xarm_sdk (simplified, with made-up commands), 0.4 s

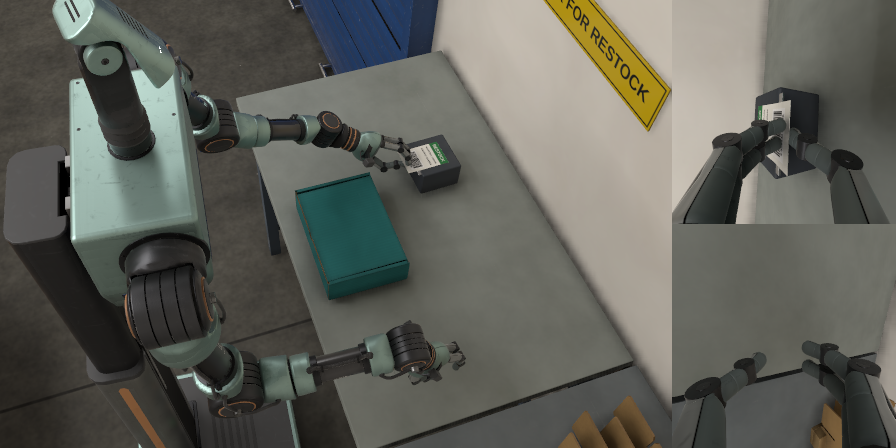R 538 -200 105, 42 12 -90, 88 18 44, 38, tips 0 -28 146, 12 27 147, -12 27 146. L 627 381 81, 85 -24 -46, -49 -6 -87, 0, tips 0 10 144, 12 -6 145, -12 -9 146. Base. Camera 194 -727 1475, 13 56 -82, 98 -22 0
right.set_servo_cartesian([538.0, -200.4, 105.4, 153.9, -1.8, 102.6])
right.set_gripper_position(259)
right.move_thumb(0.0, -28.1, 145.6)
right.move_index(11.5, 27.5, 146.7)
right.move_middle(-11.5, 27.3, 146.3)
left.set_servo_cartesian([626.7, 381.3, 80.5, -118.0, -9.5, -100.4])
left.set_gripper_position(2)
left.move_thumb(0.0, 9.9, 144.2)
left.move_index(11.5, -5.9, 145.3)
left.move_middle(-11.5, -9.2, 146.2)
base.move(0.0, 0.0, 0.0)

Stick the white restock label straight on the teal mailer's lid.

right.set_servo_cartesian([538.5, -200.1, 105.0, 153.9, -1.9, 102.6])
right.set_gripper_position(262)
right.move_thumb(0.0, -28.6, 146.3)
right.move_index(11.5, 27.8, 146.7)
right.move_middle(-11.5, 27.4, 146.2)
left.set_servo_cartesian([618.7, 382.0, 97.7, -118.9, -10.1, -100.2])
left.move_thumb(0.0, 6.0, 142.3)
left.move_index(11.5, -3.6, 144.3)
left.move_middle(-11.5, -4.5, 144.4)
